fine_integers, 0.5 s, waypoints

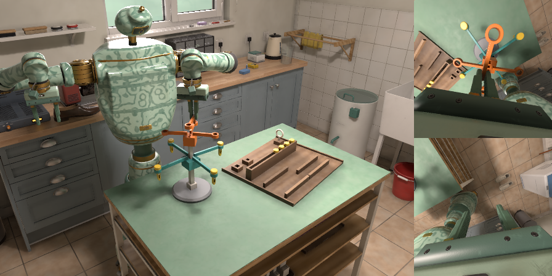R 336 -395 368, -1 0 -100, 1 -100 0, 60. L 509 123 367, 0 1 -100, -55 -83 -1, 7. Base. Camera 1648 -263 904, -83 32 -47, 36 93 -1
33593,-39487,36792,31384,217,-228,5986,50884,12343,36745,-29954,9027,107,681,0,0,0

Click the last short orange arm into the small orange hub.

33619,-39413,36821,31389,217,-231,5986,50882,9540,32525,-30319,8111,30,0,11,-15,-1
